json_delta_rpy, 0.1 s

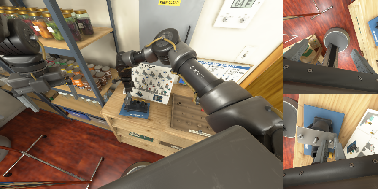R 609 -100 978, 0 0 -100, 100 -6 0, 17. L 436 196 1232, -10 11 -99, 25 -96 -13, 110. Head -20 48. Camera 124 -27 1512, 63 -23 -74, -34 -94 0

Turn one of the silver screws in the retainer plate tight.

{"right": {"position": {"x": 0.3, "y": 0.2, "z": -0.3}, "rotation": {"roll": -0.1, "pitch": 0.1, "yaw": 11.5}}}
